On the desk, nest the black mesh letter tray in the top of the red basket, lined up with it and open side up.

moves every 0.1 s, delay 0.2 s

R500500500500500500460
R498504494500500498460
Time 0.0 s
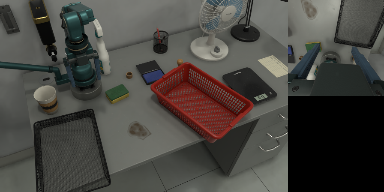C548 R449658418500600500408499462080

R495510485501499495460
R489519473501499491477
R482526461501499488500
R475531454499500486500
R468533451497501485500
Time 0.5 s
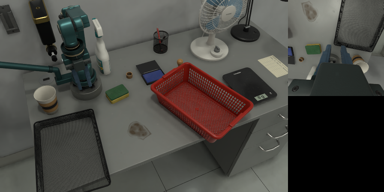C548 R447662413505600501408505461024

R461534453494502485500
R456534456492503486500
R452534460490504487500
R448534464489505489500
R445534468487506490500
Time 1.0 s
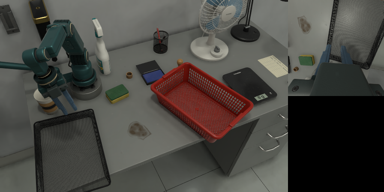C548 R434674396525597496410522462024

R443534473487506492500
R442535477486507494500
R441537481486508496500
R442540486487509497500
R443544490488510499500
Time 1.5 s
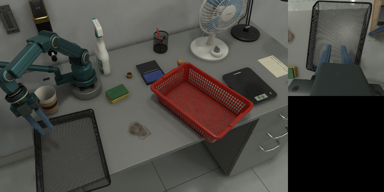C548 R413688385537591479411528464024

R453544494490509500500
R466541497493507501500
R481531499
R491518500
hold
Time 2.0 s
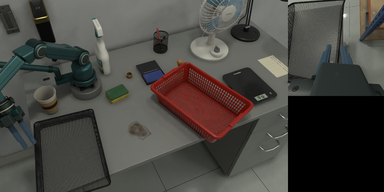C548 R395704381536586462408525470024

hold
R499501500
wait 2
R502504499
R505511496
R509519493
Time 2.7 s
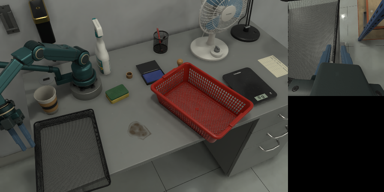C548 R393707381534586462407524471024

R512526489
R512527488
R510525489
R508520491
R505514494
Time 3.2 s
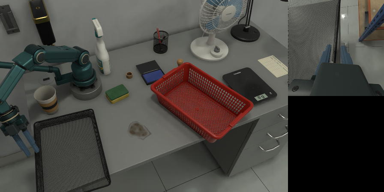C548 R396714379535586462407525471024

R503509496
hold
hold
hold
R500500500500501500476
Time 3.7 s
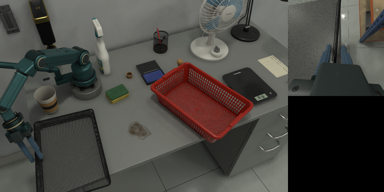C548 R398720376535586462407524471024

hold
hold
R500500500500500501500
hold
hold
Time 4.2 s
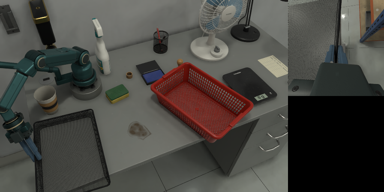C548 R399720376535585462407525472008

hold
R500494500
R500485500500500501500
R500471500
R500458499500500500500
R502445499501500497500
R504436499502499494500
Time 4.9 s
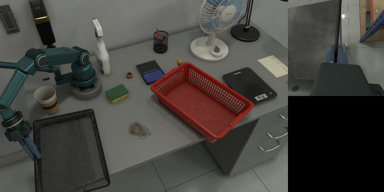C548 R398716376534586462407524471008

R513434495503499490500
R524437491504498488500
R542448486504496486500
R556462483504495485500
R568477482504494486500
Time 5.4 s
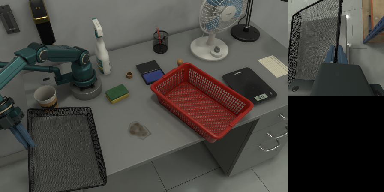C548 R402693375541584464410532472008

R574489484504494487500
R577497487504493488500
R578503491504493489500
R579506496503493491500
R579508500503494492500
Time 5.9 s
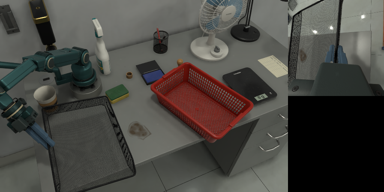C548 R426684368556578472418548468008

R579508504502494494500
R578506509502494495500
R577504513501493497500
R576502517501493498500
R575501522500493498500
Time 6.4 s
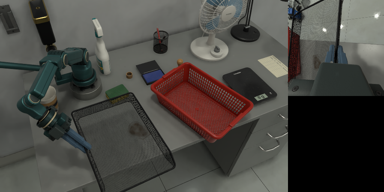C548 R456687367565573480426556463008

R574500526500494498500
R572500530500494498500
R571500533500494499500
R569500538500493499500
R567500541500493499500
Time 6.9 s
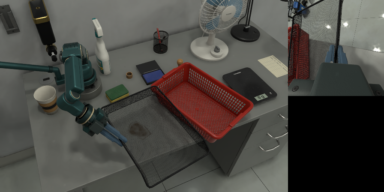C548 R486688375567573485429557457008

R564500545501493498500
R562500548501494498500
R559500551501494498500
R557499554500494499500
R553499557500494499500
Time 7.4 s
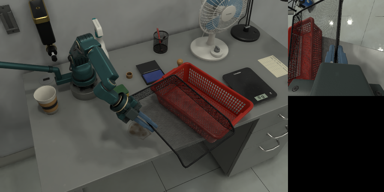C548 R512688391568573491433557451008

R550499560500494499500
R542499555501494499500
R533499546501495499500
R521498531
R512498517500498498500
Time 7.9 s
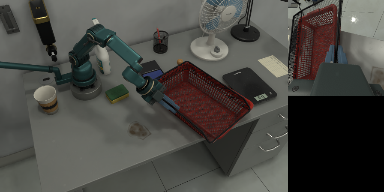C548 R532688412569573496437556446008

hold
hold
hold
R500499500501500499500
hold
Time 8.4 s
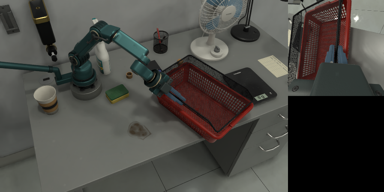C548 R538688420569572498439557444008

hold
R500502503501500497500
R500505505
R500508505500500496500
R500510504500500496500
R500511503
R500511501501500497500
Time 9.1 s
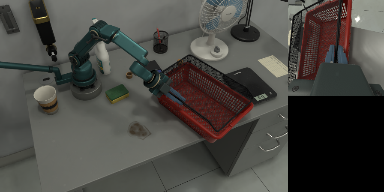C548 R538689421571571498440558444008

R500510500
R500509500
R500509500
R499509500501500499500
R500508500
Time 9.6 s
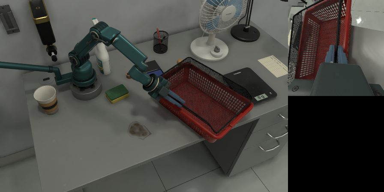C548 R538694421573569498442560444008

R500506500
R500504500
R500502500501500499500
hold
hold
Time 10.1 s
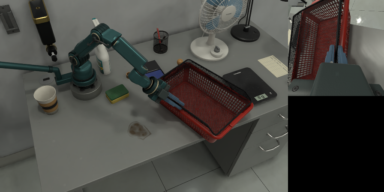C548 R538697421573568498442560444008

hold
hold
R500499500
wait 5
R500500500
hold
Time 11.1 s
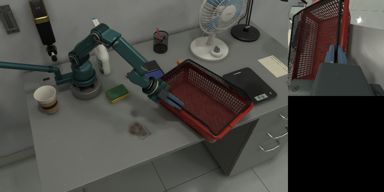C548 R537697421573568498442560445008

R500500500500500500510
R500500500500500500505
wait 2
R500501500
R497498501
R494494501
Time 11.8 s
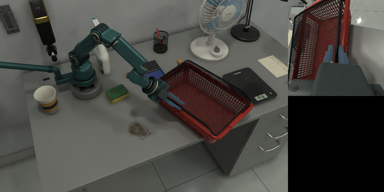C548 R537696421573568498443560444012

R488486502
R484479502500500500540
R480473503500500500540
R477469504500500500540
R475465506500500500531
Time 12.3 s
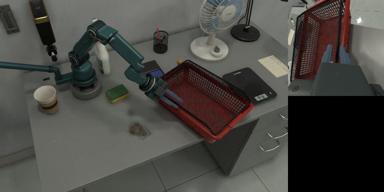C548 R534692422573568498443560445034

R475463507
R478466507
R482472507
R489482505
R494491503
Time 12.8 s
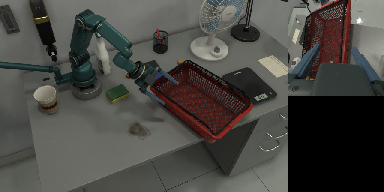C548 R525679424573568498443560445080

hold
hold
hold
hold
hold
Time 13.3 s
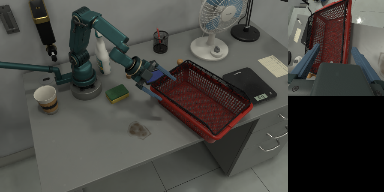C548 R523676425573568498443560445080

hold
hold
hold
hold
hold
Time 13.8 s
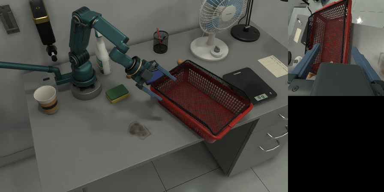C548 R523676425573568498443560445080

done
